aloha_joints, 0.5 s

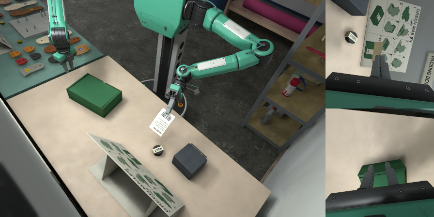R joints 103 37 -121 90 100 -68 -43, 638 -237 141, -1 -1 -100, -100 -3 1, 27. L joints 92 73 -116 125 3 -60 2, 610 389 199, 89 16 -42, 44 -7 90, 0. Torso joints 668. Base. Camera 1211 637 987, -58 -27 -76, -53 84 11
[1.601, 1.270, -2.031, 2.183, 0.057, -1.039, 0.030, 0.00, 1.791, 0.649, -2.105, 1.578, 1.754, -1.192, -0.758, 0.24, 0.668, 0.000, 0.000, 0.000]

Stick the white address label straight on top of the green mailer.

[1.561, 0.920, -1.977, 2.219, 0.177, -1.430, 0.143, 0.00, 1.794, 0.651, -2.104, 1.581, 1.755, -1.194, -0.757, 0.24, 0.666, 0.000, 0.000, 0.000]
